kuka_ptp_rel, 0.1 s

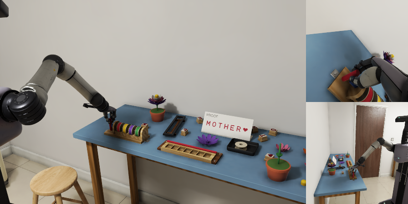R joints 116 -17 -18 87 -43 13 72, 614 -163 69, 7 3 -100, 98 -19 6, 7, tips 12 31 104, 20 52 105, 4 49 105, -8 37 47. Torso joints 791. Base. Camera -695 -956 740, 87 35 -35, 36 -93 -5

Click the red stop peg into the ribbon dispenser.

PTP_REL {A1 -0.26, A2 -0.13, A3 -0.16, A4 -0.11, A5 0.25, A6 0.12, A7 -0.04}
GRIP(0.0)
